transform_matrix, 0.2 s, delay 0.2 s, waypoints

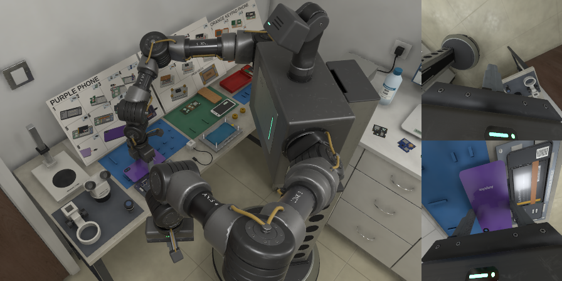R 542 -135 871, 0 0 -100, -62 79 -1, 76. L 440 333 1106, 0 0 -100, 100 -9 0, 0. Base. Camera 400 734 1967, -9 -65 -75, -99 14 0
right matrix: -0.785 -0.619 0.003 0.542 -0.619 0.785 -0.004 -0.135 0.000 -0.005 -1.000 0.871; gripper: 0.076
left matrix: 0.094 0.996 -0.002 0.440 0.996 -0.094 -0.001 0.333 -0.002 -0.002 -1.000 1.106; gripper: 0.000
base: 0.000 0.000 0.000

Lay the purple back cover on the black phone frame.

right matrix: -0.783 -0.623 -0.001 0.487 -0.623 0.783 -0.001 -0.079 0.001 -0.001 -1.000 0.863; gripper: 0.067
left matrix: 0.094 0.996 -0.001 0.439 0.996 -0.094 -0.001 0.333 -0.002 -0.001 -1.000 1.105
